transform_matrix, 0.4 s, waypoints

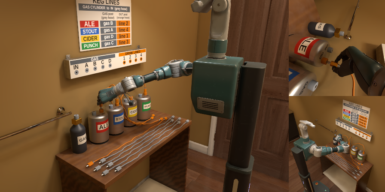R 712 -48 240, 75 -30 -59, 34 94 -5, 6, tips 16 33 124, 16 61 124, 7 46 62, -10 44 56, -22 42 50. Base. Camera -152 961 727, 46 -83 -32, -87 -49 1
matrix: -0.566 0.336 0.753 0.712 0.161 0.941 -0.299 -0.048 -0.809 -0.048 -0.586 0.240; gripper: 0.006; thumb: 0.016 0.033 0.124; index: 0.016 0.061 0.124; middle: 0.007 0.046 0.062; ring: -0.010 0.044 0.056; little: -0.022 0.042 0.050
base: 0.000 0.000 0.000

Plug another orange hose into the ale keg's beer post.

matrix: -0.561 0.336 0.757 0.712 0.180 0.942 -0.285 -0.049 -0.808 -0.023 -0.588 0.238; gripper: 0.000; thumb: 0.017 0.051 0.118; index: 0.019 0.044 0.118; ring: -0.010 0.044 0.055; little: -0.022 0.042 0.051
